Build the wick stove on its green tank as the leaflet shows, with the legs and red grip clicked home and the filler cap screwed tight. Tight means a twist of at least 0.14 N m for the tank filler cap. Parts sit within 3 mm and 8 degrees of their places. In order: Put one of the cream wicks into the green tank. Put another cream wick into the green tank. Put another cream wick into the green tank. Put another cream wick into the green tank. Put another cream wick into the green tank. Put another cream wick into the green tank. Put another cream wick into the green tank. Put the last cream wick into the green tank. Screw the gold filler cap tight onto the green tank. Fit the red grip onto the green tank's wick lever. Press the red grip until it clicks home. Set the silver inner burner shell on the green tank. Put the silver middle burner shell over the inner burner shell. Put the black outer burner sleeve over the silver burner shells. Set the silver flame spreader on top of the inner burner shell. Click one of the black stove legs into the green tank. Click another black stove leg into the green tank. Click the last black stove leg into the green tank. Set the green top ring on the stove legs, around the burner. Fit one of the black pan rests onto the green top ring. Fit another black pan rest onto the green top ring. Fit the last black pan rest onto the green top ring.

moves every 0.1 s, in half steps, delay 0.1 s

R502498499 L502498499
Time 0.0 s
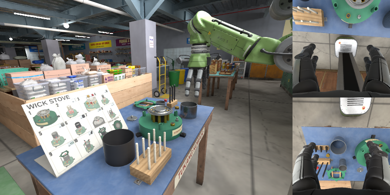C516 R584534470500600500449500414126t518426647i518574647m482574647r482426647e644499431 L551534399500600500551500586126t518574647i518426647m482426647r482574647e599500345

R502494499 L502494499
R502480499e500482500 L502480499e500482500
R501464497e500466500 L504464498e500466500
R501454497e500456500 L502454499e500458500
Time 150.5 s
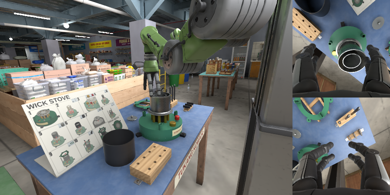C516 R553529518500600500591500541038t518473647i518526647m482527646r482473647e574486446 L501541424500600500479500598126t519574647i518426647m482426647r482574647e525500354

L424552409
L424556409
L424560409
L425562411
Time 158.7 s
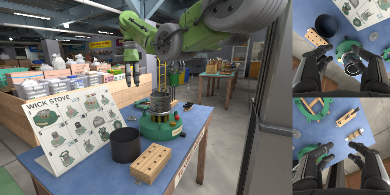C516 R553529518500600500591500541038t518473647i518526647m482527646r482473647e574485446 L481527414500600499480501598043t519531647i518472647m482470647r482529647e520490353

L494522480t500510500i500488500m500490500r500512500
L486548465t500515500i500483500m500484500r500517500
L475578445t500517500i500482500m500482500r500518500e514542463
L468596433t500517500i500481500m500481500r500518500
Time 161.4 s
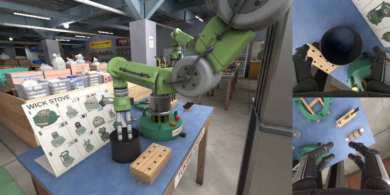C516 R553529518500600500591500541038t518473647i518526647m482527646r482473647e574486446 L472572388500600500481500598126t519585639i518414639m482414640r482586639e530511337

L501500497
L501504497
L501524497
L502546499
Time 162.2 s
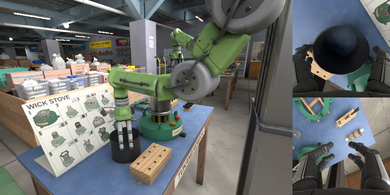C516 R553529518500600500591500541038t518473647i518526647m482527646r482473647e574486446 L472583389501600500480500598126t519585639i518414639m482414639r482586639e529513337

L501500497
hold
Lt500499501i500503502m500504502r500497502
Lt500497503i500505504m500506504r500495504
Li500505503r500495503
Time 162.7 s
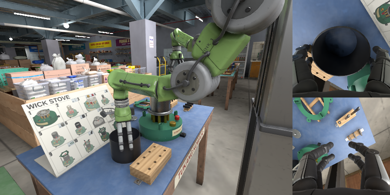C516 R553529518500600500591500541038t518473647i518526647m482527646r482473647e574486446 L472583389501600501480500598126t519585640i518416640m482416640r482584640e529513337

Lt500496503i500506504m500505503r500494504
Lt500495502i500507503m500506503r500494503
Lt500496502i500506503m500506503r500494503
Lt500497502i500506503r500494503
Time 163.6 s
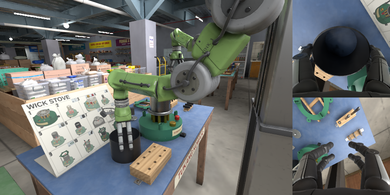C516 R553529518500600500591500541038t518473647i518526647m482527646r482473647e574486446 L472583389501600501480500598126t519573646i518422645m482422645r482577645e529513337

Lt500494502i500516505m500516505r500485505
Lt500486505i500529508m500529508r500472507
Lt500479505i500535507m500535507r500465506
Lt500479505r500468506
L502498499i500531506m500531506r500470506
L502476499
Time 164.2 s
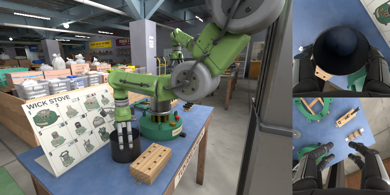C516 R553529518500600500591500541038t518473647i518526647m482527646r482473647e574486446 L472583389500600500480500598126t519570647i518428647m482429647r482570647e529513337

L502448499
L499412503
L502390508
L503378519
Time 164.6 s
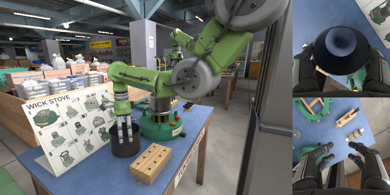C516 R553529518500600500591500541038t518473647i518526647m482527646r482473647e574486446 L472574389500600501480500598126t519571647i518428647m482429647r482570647e530511337

L508378528
L512382543
L517388557
L525400568
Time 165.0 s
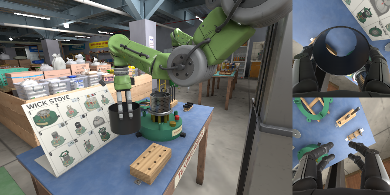C516 R553529518500600500591500541038t518473647i518526647m482527646r482473647e574486446 L474549394500600501480499598126t519571647i518428647m482429647r482570647e527503340

L535410577
Re500502500 L546424586e482444551
L557436590
L570450587
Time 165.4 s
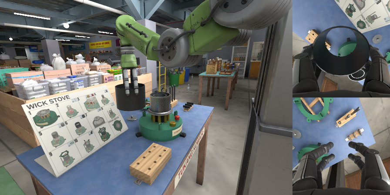C516 R553529518500600500591500541038t518473647i518526647m482527646r482473647e574486446 L481531410500600500480500598126t519571647i518428647m482429647r482570647e522493350

L578460585
L588464580
L595472571
L595486558
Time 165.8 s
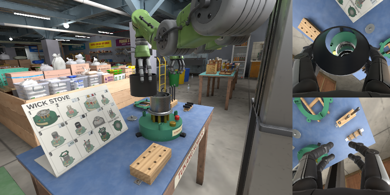C516 R553529518500600500591500541038t518473647i518526647m482527646r482473647e574486446 L496522429500600500480500598126t519571647i518428647m482429647r482570647e522486361

L588498546
L563514528
L534522513
L513518502
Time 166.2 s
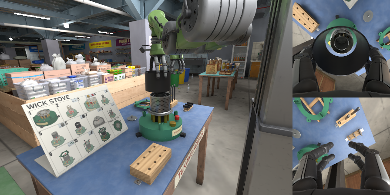C516 R553529518500600500591500541038t518473647i518526647m482527646r482473647e574486446 L514522439500600500480500598126t519571647i518428647m482429647r482570647e526486368

L504506498
hold
hold
hold
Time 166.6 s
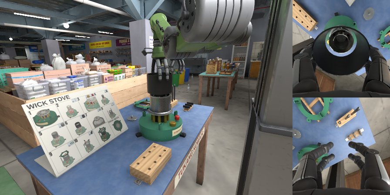C516 R553529518500600500591500541038t518473647i518526647m482527646r482473647e574486446 L515525440501600500480500598126t519571647i518428647m482429647r482570647e526489368

hold
L502500499
L502504499501500502500
L501524497
L502546495
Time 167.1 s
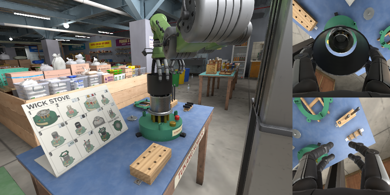C516 R553529518500600500591500541038t518473647i518526647m482527646r482473647e574486446 L515525440500600501480499598126t519571647i518428647m482429647r482570647e526489368

L501568497
L501580497t499480505i501530506m501530506r501471506
L501574497
L501558497
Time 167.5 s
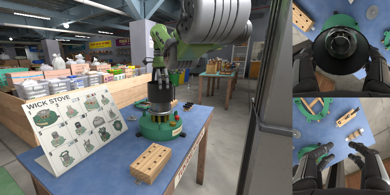C516 R553529518500600500591500541038t518473647i518526647m482527646r482473647e574486446 L515538440500600500480500598126t519571647i518428647m482429647r482570647e526499367

L501540497
L500530496
L500524496
L500522496
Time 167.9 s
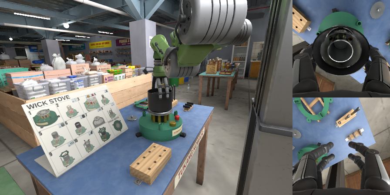C516 R553529518500600500591500541038t518473647i518526647m482527646r482473647e574486446 L515549440500600501480499598126t519571647i518428647m482429647r482570647e527504366

L501512497
hold
hold
R492506493t500503500i500497500m500497500r500503500 L501502497t499484504i501522505m501522505r501478505
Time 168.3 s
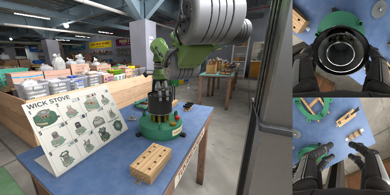C516 R553529518500600500591500541038t518473647i518526647m482527646r482473647e574486446 L515552440500600501480499598126t519571647i518428647m482429647r482570647e527505365

R481514485t500502499i500497499 Lt500495502i500507503m500507503r500493503
R468522479t500506498i500491498m500492498r500508498 Lt500501500i500500501m500500501r500501500
R457528475t500503500i500497500m500497500r500503500 Lt500501500i500500501m500500501
R450536470500502500500t500503500i500496499m500495499r500505499 Lt500501500i500501501m500501501r500501500
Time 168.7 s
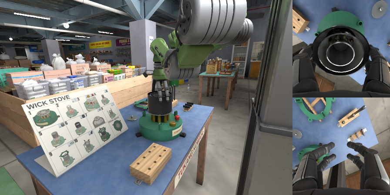C516 R548533515500600500591500541028t518478645i518521646m482522646r482479646e573488445 L515552440500600501480499598126t519573647i518424646m482424646r482573647e527506365

R445540470t500499501i500502501m500501501r500499501 L503500496t500501499i500501500m500501500
R442542468t500500501 Lt500504497i500497498m500498498r500504498
R442542468501502502500 L501496497t500509495i500493496m500493496r500508496
R444540467 L501470497i500492496m500492496r500509495
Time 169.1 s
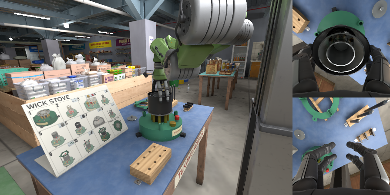C516 R536542509501600500591499540028t518478647i518522646m482521646r482479646e571493442 L516552440500600501480499598126t519577644i518422644m482423645r482577645e527506365

R444540467 L498444496t499504498i500496498m500496498r500505497
R443540465501502502500 L490432494
R443542465 L473438487i500501500
R442542468 L437452475
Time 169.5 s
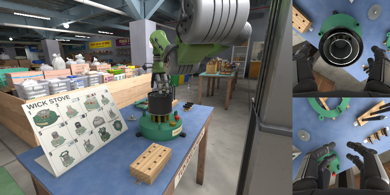C516 R524551503500600500592500539028t518478647i518522647m482522646r482478646e568498440 L514541440500600501480499598126t518583641i518417642m482418642r482583642e526502366

R442542468 L405466463
R442540468500502500500 L385476451
R441542466 L379482445
R444542467501502502500 L382486436
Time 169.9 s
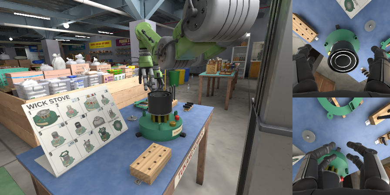C516 R512560497501600500592499538028t518478647i518522647m482522646r482478646e564502440 L494534432500600501480499598126t518583641i518418642m482418642r482583642e521497363

R444540467e490512499 L385490430e470474478
R444540467e473512501 L390490423e472478477
R444542467501502502500e470508503 L394492416e472484477
R444542467 L399494409
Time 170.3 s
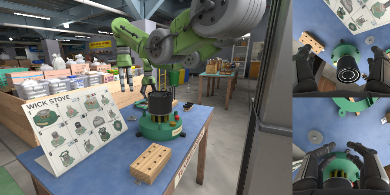C516 R499569490501600500593499537028t518478647i518522647m482522646r482478646e559504440 L470532418501600501480499598126t518583641i518418642m482418642r482583642e515492358

R443540469 L403494404
R443542469 L411496398
R443542469501502502500 L419496391
R444540467 L429496386
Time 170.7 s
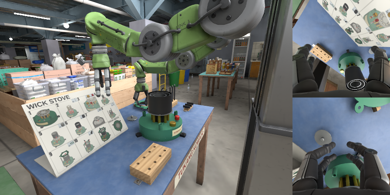C516 R487578484501600500593499537028t518478647i518522647m482522646r482478646e551505441 L450531398500600502480499598126t518583641i518418642m482418642r482583642e510490353

R444538469499502503500 L437496382
R451536472 L445496377
R458530477 L452496373
R470522482501500502500 L462498370
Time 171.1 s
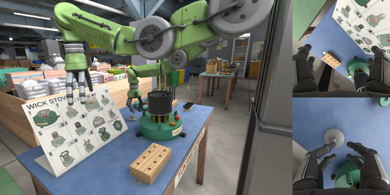C516 R476587478501600500594499535028t518478647i518522647m482522646r482478646e542504442 L437531373500600502480498598126t518583641i518418642m482418642r482583642e507488346

R481514490 L470496368
R492506493 L480496365
L486496364e490498469
L493496365496500500500e490500469
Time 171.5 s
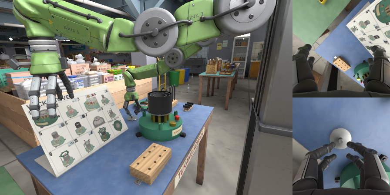C516 R472589476500600500594500535028t518478647i518522647m482522646r482478646e537502443 L431530342500600502480498598126t518583641i518418642m482418642r482583642e506486337

L498494369
L503496387
R503500501 L505498411
L505498450
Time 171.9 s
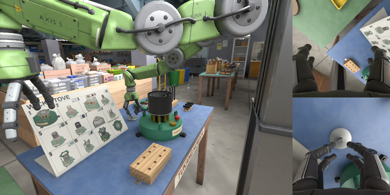C516 R472589476500600500594500535028t518478647i518522647m482522646r482478646e538503443 L430530320500600501480499598126t518583641i518418642m482418642r482583642e505486332

hold
L503498501
hold
L503498501500500500500
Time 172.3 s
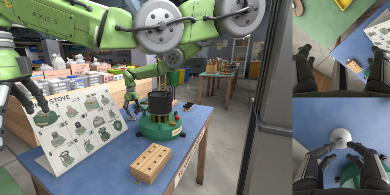C516 R472590476500600500594500535028t518478647i518522647m482522646r482478646e537503443 L431530316500600500480500598126t518583641i518418642m482418642r482583642e504485330

hold
R503500501
R504500503
hold
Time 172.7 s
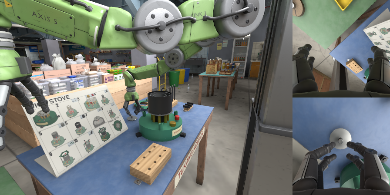C516 R472590476500600500594500535028t518478647i518522647m482522646r482478646e537503443 L431530316500600500480500598126t518583641i518418642m482418642r482583642e504485330

hold
hold
R502516499e495510503 L503498501
R500532500
R502536499
